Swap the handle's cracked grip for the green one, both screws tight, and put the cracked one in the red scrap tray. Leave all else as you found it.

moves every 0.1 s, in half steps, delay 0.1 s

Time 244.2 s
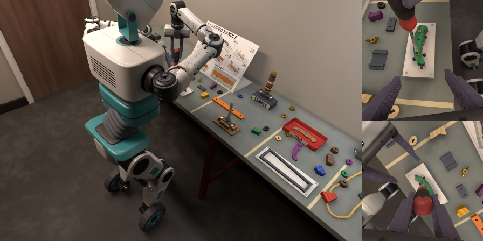C543 R502671561500600500600500497033e540619498 L488703571544582464437500422090e383646594

R500508500500556500500
R498508501500580500500
R498508501500598500500
R500508503500608500500
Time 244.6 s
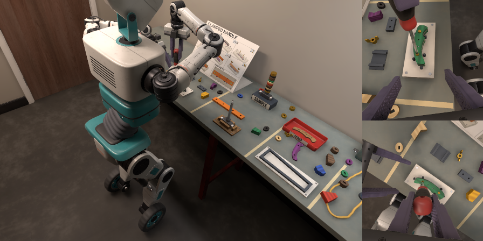C543 R502671561500600500582500443033e540618498 L488703571545582464437500422090e383646594

R500508503500610500500
R500508503500610500500
R500508503500608500500
R501508502500608500500
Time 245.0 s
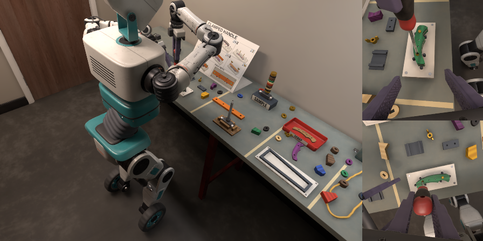C543 R502671562500600500514500401033e540616498 L488703571545582464437500422090e383646594

R501508502500610500500
R501508502500610500500
R501508502500608500500
R501508502500608500500
